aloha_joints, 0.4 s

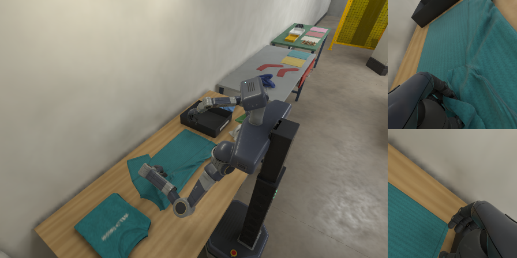R joints 49 81 -84 100 53 -74 53, 550 -188 973, 0 0 -100, 100 0 0, 42, tips 15 18 125, 21 75 126, 4 76 126, -13 76 121, -28 77 110. L joints 64 52 -73 76 83 -79 -67, 490 277 828, 0 0 -100, -35 94 0, 16, tips 16 -31 124, 20 -62 125, 4 -61 125, -12 -61 122, -28 -63 109. Torso joints 570. Base. Camera -201 867 1987, 44 -63 -64, -82 -57 0
[1.110, 0.907, -1.268, 1.322, 1.444, -1.379, -1.175, 0.16, 0.016, -0.031, 0.124, 0.020, -0.062, 0.125, 0.004, -0.061, 0.125, -0.012, -0.061, 0.122, -0.028, -0.063, 0.109, 0.850, 1.413, -1.472, 1.750, 0.925, -1.286, 0.926, 0.43, 0.015, 0.018, 0.125, 0.021, 0.075, 0.126, 0.004, 0.076, 0.126, -0.013, 0.076, 0.121, -0.028, 0.077, 0.110, 0.570, 0.000, 0.000, 0.000]

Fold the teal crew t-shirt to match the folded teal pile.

[1.118, 0.907, -1.266, 1.319, 1.445, -1.385, -1.185, 0.30, 0.015, -0.027, 0.124, 0.020, -0.071, 0.125, 0.005, -0.070, 0.125, -0.012, -0.068, 0.122, -0.028, -0.070, 0.109, 0.850, 1.413, -1.472, 1.750, 0.925, -1.286, 0.926, 0.44, 0.015, 0.018, 0.125, 0.021, 0.075, 0.126, 0.004, 0.076, 0.126, -0.013, 0.076, 0.121, -0.028, 0.077, 0.110, 0.570, 0.000, 0.000, 0.000]
